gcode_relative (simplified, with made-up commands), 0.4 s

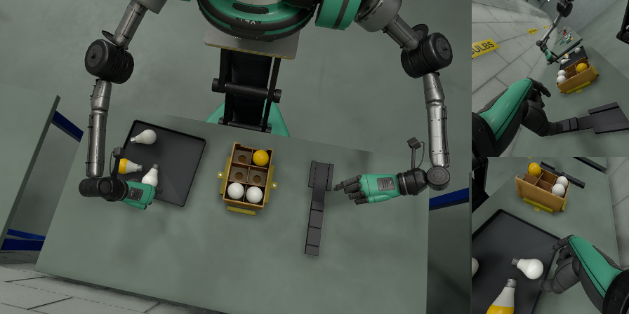R 508 -242 940, -27 -21 -94, 10 96 -25, 42, tips 15 8 124, 15 86 125, 6 43 74, -10 40 66, -22 39 59. L 413 363 1033, 11 -36 -93, -23 90 -38, 43, tips 15 -7 124, 15 -86 126, 7 -44 74, -10 -40 66, -21 -39 59. Base. Camera 651 85 1941, -28 -6 -96, -20 98 -1

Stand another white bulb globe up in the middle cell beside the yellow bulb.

T1 G91 G1 X-3.4 Y-3.3 Z-12.1 A0.0 B0.0 C0.0 S41.1
T1 M100 (thumb) -0.1 1.6 0.0
T1 M100 (index) 0.0 -1.6 0.0
